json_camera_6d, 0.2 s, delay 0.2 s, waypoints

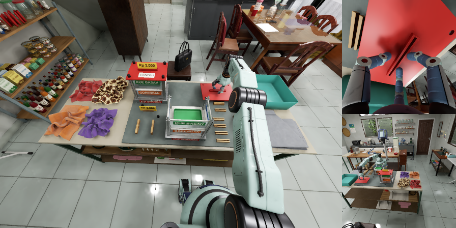R 371 -192 892, 2 44 90, 4 -90 44, 40, tips 0 -28 147, 24 15 146, -24 15 146. Base. Camera 1507, 0 -55 -84
{"arm": {"position": [0.371, -0.192, 0.892], "rotation": [-0.999, -0.021, 0.037, 0.035, -0.896, 0.443], "gripper": 0.040, "thumb": [0.000, -0.028, 0.147], "index": [0.024, 0.015, 0.146], "middle": [-0.024, 0.015, 0.146]}, "base": [0.000, 0.000, 0.000]}

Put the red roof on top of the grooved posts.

{"arm": {"position": [0.369, -0.168, 0.881], "rotation": [-0.999, -0.031, 0.019, 0.036, -0.849, 0.527], "gripper": 0.040, "thumb": [0.000, -0.028, 0.147], "index": [0.024, 0.013, 0.147], "middle": [-0.025, 0.014, 0.147]}, "base": [0.000, 0.000, -0.001]}
